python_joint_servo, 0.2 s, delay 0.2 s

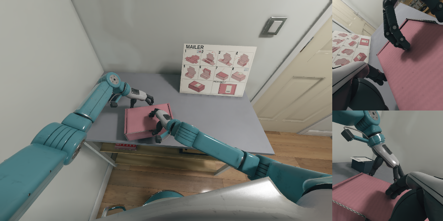R joints 21 24 -51 117 -4 -55 71, 453 -12 81, 23 50 -84, 97 -2 26, 76, tips 15 1 125, 21 92 126, 4 93 125. L joints 61 2 -36 45 62 -71 -73, 595 34 65, 14 0 -99, -3 100 0, 96, tips 15 10 124, 21 -103 125, 4 -104 125. Torso joints 331. Base. Camera 134 -15 580, 61 -12 -78, -19 -98 0
right.servo_j([0.369, 0.426, -0.883, 2.035, -0.077, -0.956, 1.247])
right.gripper.move(0.076)
right.move_thumb(0.015, 0.001, 0.125)
right.move_index(0.021, 0.092, 0.126)
right.move_middle(0.004, 0.093, 0.125)
left.servo_j([1.057, 0.038, -0.635, 0.784, 1.080, -1.243, -1.268])
left.gripper.move(0.096)
left.move_thumb(0.015, 0.010, 0.124)
left.move_index(0.021, -0.103, 0.125)
left.move_middle(0.004, -0.104, 0.125)
torso.move(0.331)
base.move(0.000, 0.000, 0.000)

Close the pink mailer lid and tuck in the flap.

right.servo_j([0.431, 0.451, -0.874, 2.102, 0.030, -1.038, 1.198])
right.gripper.move(0.069)
right.move_thumb(0.015, 0.004, 0.125)
right.move_index(0.021, 0.089, 0.126)
right.move_middle(0.004, 0.087, 0.125)
left.servo_j([1.064, 0.074, -0.624, 0.913, 1.077, -1.311, -1.176])
left.move_thumb(0.015, 0.007, 0.124)
left.move_index(0.021, -0.100, 0.125)
left.move_middle(0.004, -0.102, 0.125)
